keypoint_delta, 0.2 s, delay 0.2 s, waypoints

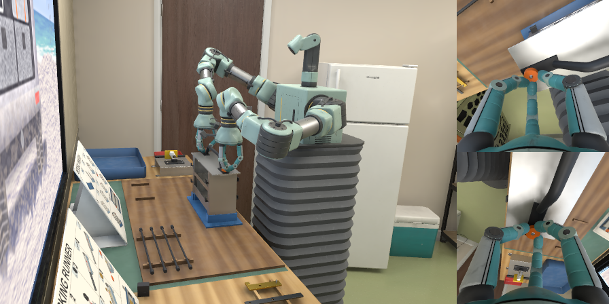R -84 381 1621, 0 100 0, -100 0 -7, 16, tips 0 -15 145, 14 4 146, -9 17 146. L 14 382 1347, 1 100 1, -40 -1 92, 10, tips 0 17 146, 3 -13 143, -7 -6 143. Base. Camera 611, 1 23 97, 100 -4 0

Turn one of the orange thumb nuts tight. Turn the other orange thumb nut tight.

R502500502487499500514499502t500501499i498500499m502496499 L496499499503500490495499507t500498499i499502499m501500500 B500500500
